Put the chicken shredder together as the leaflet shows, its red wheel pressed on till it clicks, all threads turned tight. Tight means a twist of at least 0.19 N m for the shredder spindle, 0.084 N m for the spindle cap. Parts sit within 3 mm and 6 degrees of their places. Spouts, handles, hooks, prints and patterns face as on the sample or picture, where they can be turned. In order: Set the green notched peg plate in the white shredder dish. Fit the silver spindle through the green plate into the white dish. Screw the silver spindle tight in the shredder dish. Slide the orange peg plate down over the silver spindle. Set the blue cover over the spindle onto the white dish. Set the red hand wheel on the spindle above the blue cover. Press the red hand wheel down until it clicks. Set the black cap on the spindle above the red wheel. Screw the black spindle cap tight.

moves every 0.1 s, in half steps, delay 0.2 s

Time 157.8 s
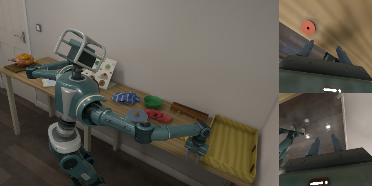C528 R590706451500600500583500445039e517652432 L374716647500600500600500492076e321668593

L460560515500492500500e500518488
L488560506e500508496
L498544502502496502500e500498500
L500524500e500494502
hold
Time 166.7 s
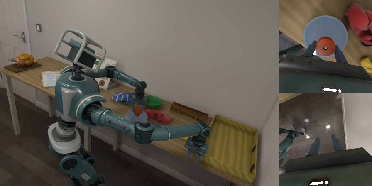C528 R590706451500600500583500445039e517652432 L518719578500600501600500500058e457662623

L500508500
L500506500
hold
hold
L500504500
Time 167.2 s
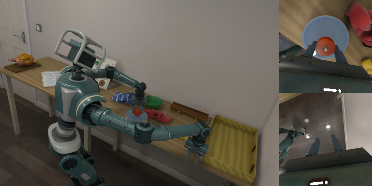C528 R589706451500600500583500445039e517652432 L518721578500600501600500500058e457664623

L500510500
L500514500
L500520500
L500524500
L500530500
L498536500
L498540500
hold
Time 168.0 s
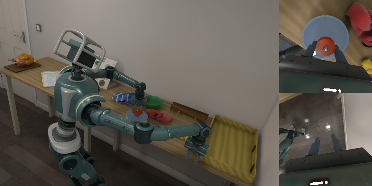C528 R589706451500600500583500445039e517652432 L518721578501600501600499500058e457664623

hold
L498520500
L498504500498500502510
L498502500
L500500500
hold
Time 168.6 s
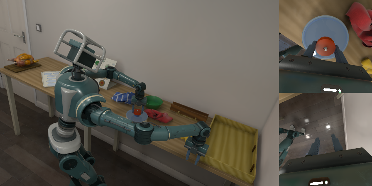C528 R589706451500600500583500445039e517652432 L518722578500600500600500500061e457664623

L500496500
L500486500
L500476500
L500472500
L500474498500500502500
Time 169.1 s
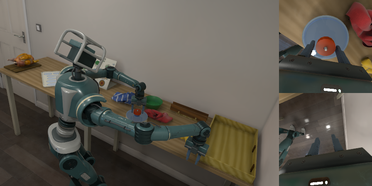C528 R590706451500600500583500445039e517652432 L518720578501600500600499500068e457664624

L500484500
hold
L500500500
L500500500500500500460
L500500500500500500460
